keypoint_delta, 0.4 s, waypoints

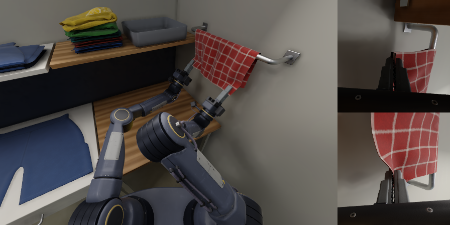R 255 310 420, 60 -69 41, -62 -72 -31, 2. L 134 308 663, 57 -70 43, -63 -71 -31, 2. Base. Head 0 47. Camera 1383, 0 73 68, 100 0 0

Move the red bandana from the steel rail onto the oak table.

R348431417543608524556589532 L374486432502504503501504503 B500500500
